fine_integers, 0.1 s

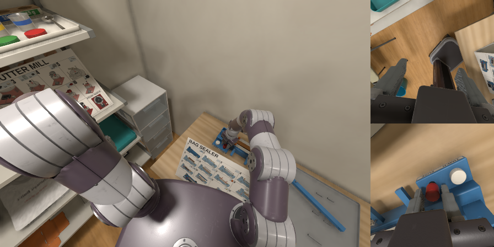R 509 -157 76, -1 0 -100, 68 74 0, 35. L 172 411 391, 0 1 -100, 48 -88 0, 94. Base. Camera 14 17 906, 59 13 -80, 22 -97 0
50871,-15720,7568,-11409,-29200,0,3484,17216,41123,39067,-30395,-7736,-51,9400,0,0,0

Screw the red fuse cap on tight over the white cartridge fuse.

50897,-15704,7576,-6916,-30647,-57,3484,17230,41118,39065,-30386,-7734,-70,9400,-3,9,-1
